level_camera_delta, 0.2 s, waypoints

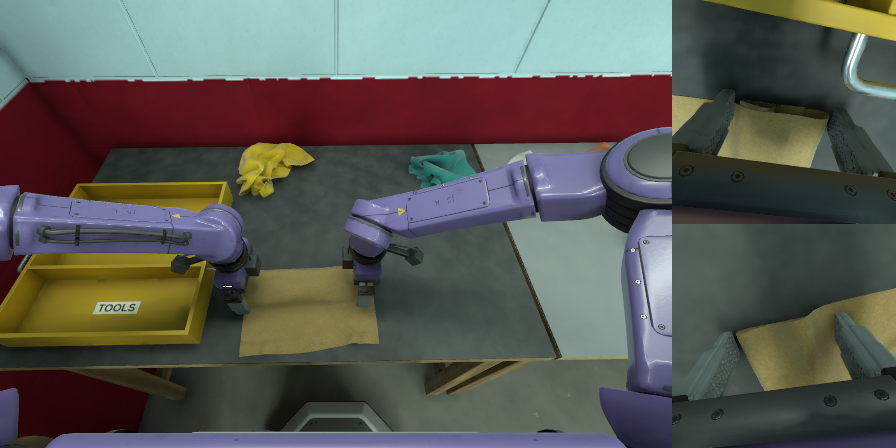R 58 624 296, 0 100 0, 0 0 -100, 94. L -193 625 280, 0 100 0, -1 0 100, 92. Base. Head 0 54. Camera 638, 0 81 58, 100 0 0

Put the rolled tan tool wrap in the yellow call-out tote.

R500500500500500500488 L500501500500500500490 B500500500 E499499
